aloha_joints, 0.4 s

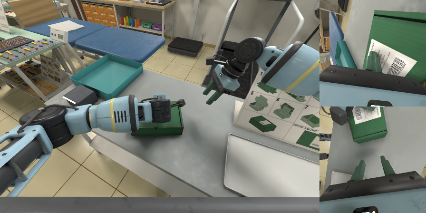R joints 104 44 -78 89 98 -82 -47, 550 -199 181, 0 34 -94, 100 1 0, 45. L joints 90 13 -88 95 23 -84 -3, 579 2 90, 71 2 -70, -70 -3 -71, 0. Torso joints 444. Base. Head 0 49. Camera 170 0 554, 66 0 -75, 0 -100 0
[1.573, 0.228, -1.543, 1.653, 0.400, -1.463, -0.055, 0.00, 1.810, 0.766, -1.359, 1.550, 1.717, -1.434, -0.822, 0.41, 0.444, 0.000, 0.000, 0.000, 0.001, 0.852]

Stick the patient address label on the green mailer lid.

[1.580, 0.234, -1.534, 1.686, 0.405, -1.489, -0.054, 0.00, 1.810, 0.768, -1.358, 1.553, 1.717, -1.434, -0.821, 0.41, 0.444, 0.000, 0.000, 0.000, -0.001, 0.851]
